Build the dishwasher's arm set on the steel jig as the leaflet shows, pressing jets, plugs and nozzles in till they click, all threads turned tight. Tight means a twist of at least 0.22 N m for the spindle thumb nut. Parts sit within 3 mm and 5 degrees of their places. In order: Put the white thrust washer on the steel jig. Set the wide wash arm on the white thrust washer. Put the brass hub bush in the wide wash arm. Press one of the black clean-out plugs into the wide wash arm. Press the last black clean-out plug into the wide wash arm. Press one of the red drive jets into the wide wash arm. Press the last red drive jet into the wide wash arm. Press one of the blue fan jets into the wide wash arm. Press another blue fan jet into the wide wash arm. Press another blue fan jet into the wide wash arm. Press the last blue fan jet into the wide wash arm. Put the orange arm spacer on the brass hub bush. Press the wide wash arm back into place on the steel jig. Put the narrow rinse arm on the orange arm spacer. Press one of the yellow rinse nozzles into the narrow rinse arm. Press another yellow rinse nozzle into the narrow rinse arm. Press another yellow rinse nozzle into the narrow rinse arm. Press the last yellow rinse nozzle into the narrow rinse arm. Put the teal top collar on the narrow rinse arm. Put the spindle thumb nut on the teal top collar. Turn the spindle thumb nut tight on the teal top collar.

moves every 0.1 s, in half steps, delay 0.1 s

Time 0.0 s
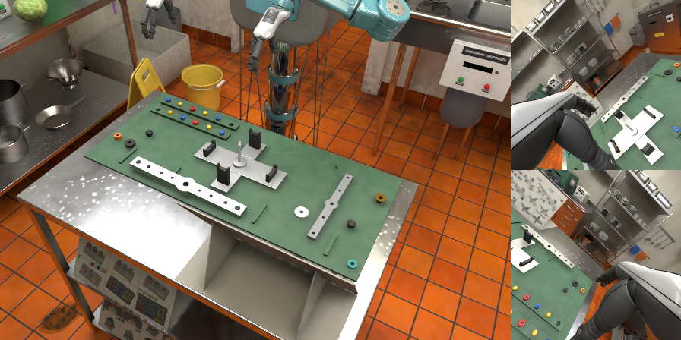C544 R430661578500600500448500415096t515488623i521606624m504606625e419644660 L510657524500600500552500585096t515512623i521394624m504394625e592630530

hold
B500504500
B499516502
B498531503
B498544504
B497553505
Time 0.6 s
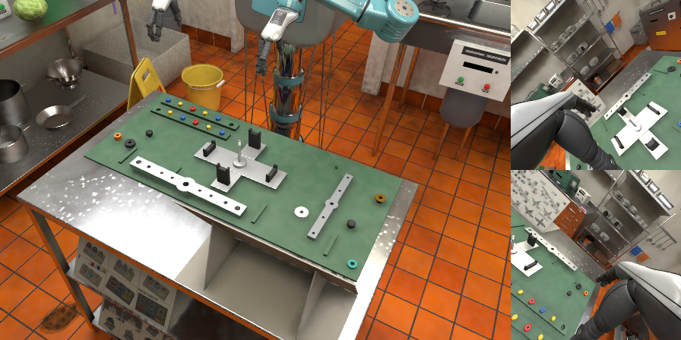C544 R438661573500600500448500415096t515488623i521606624m504606625e425644656 L518656520500600500552500586096t515512623i521394624m504394625e598630527

B497556506
B497555506
B497550505
B498540504
B499527503
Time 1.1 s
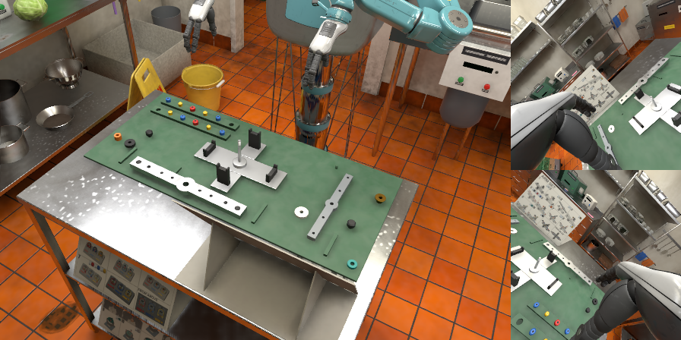C544 R467661557500600500450500413096t515488623i521606624m504606625e451644640 L548657505500600500550500587096t515512623i521394624m504394625e627630515

B499512502
hold
hold
hold
hold
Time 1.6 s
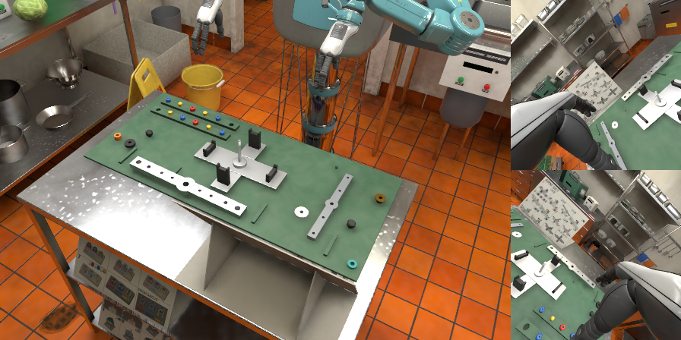C544 R470661555500600500450500413096t515488623i521606624m504606625e457644636 L551656504500600500550500587096t515512623i521394624m504394625e634630512

hold
hold
hold
hold
hold
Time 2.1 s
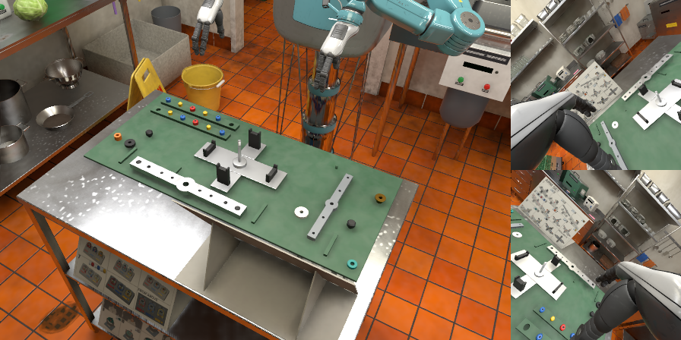C544 R471661554500600500450500413096t515488623i521606624m504606625e457644636 L552657503500600500550500587096t515512623i521394624m504394625e634630512

hold
hold
hold
Re497506495 L500498500e498504498
R500498500 Le497508495
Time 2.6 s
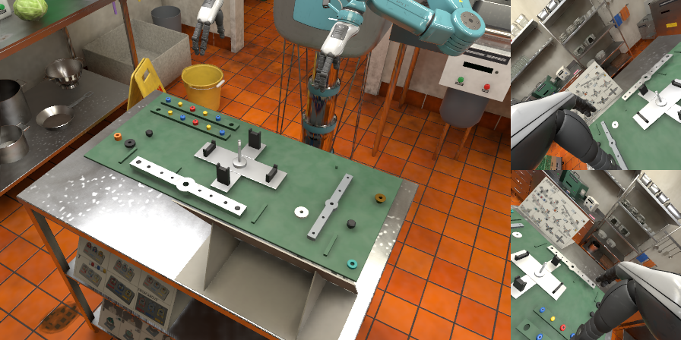C544 R471661554500600500450500413096t515488623i521606624m504606625e457644636 L552657503500600500550500587096t515512623i521394624m504394625e634630512

Re496512491 Le495510495
Re496512489 Le495510495
Re497516487 Le493512494
Re495518485 Le491514492
Re494518482 Le490516492
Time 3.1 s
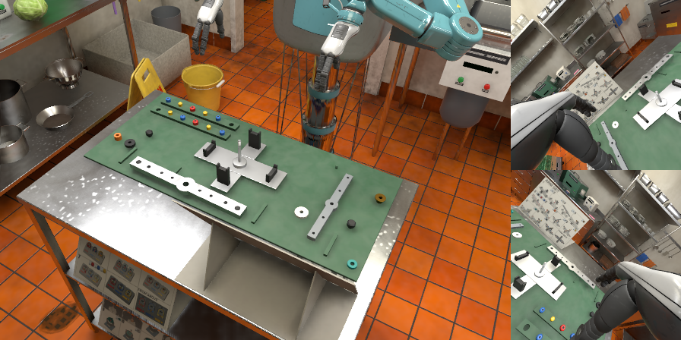C544 R471661554500600500450500413096t515488623i521606624m504606625e456648634 L552656503500600500550500587096t515512623i521394624m504394625e633632511

Re492520480 Le490518492
Re492522478 Le488518491
Re493522476 Le488520489
R500498500e493522474 L500498500e486520489
Re492524472 Le484520488
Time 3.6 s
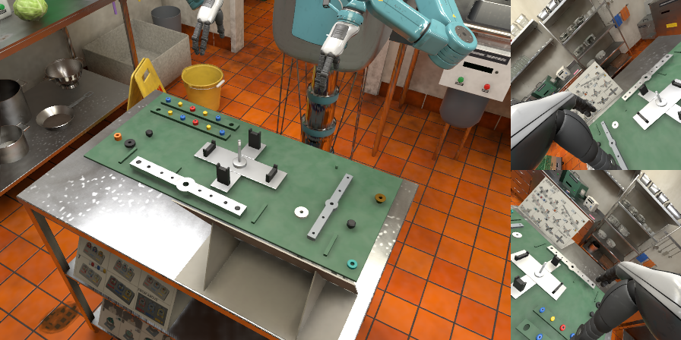C544 R471661554500600500450500413096t515488623i521606624m504606625e454653629 L552656503500600500550500587096t515512623i521394624m504394625e630637508

Re492524470 Le484522488
Re490522471 Le482522488
Re487514473 Le482520488
Re479502481 Le482520488
Re473490490 Le482520488
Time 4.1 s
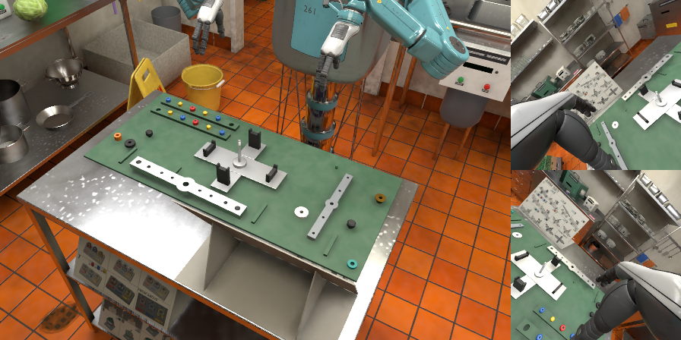C544 R471661554500600500450500413096t515488623i521606624m504606625e451659621 L552656503500600500550500587096t515512623i521394624m504394625e626643505

Re473486494 Le484514488
Re475486495 Le493502486
Re479488493 Le497494485
Re481492492 Le499494487
Re483494492 Le496496489
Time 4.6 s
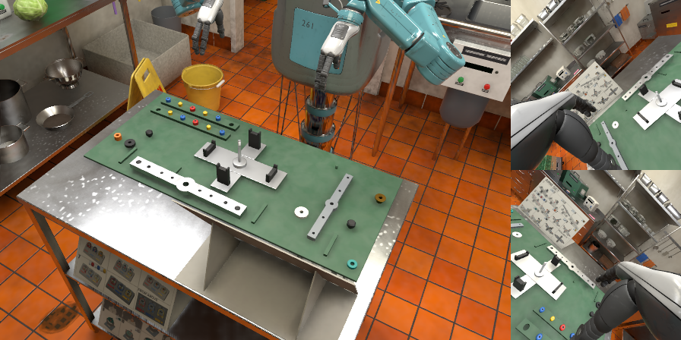C544 R471661554500600500450500413096t515488623i521606624m504606625e445656619 L552656503500600500550500587096t515512623i521394624m504394625e623645502

Re485494493 Le498498489
Re488496491 Le498498491
R500500500e490498492 Le497500493
Re491498494 Le497500493
Re491498494 Le497500495
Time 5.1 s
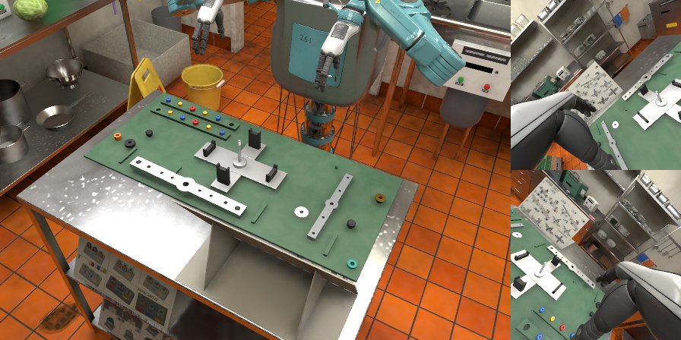C544 R471661554500600500450500413096t515488623i521606624m504606625e441655617 L552656503500600500550500587096t515512623i521394624m504394625e622645499

Re494502491 Le495504495
Re494504491 L500502500e495506495
Re495502493 Le497504497
R500502500e497502495 Le497502497
Re497502497 Le498502500
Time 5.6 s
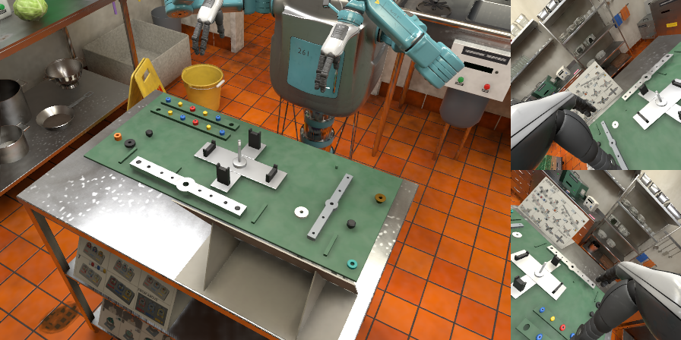C544 R471661554500600500450500413096t515488623i521606624m504606625e439655615 L552656503500600500550500587096t515512623i521394624m504394625e621646498

hold
Re498500498 Le498500498
hold
R500504500
Re500500500 Le500502500
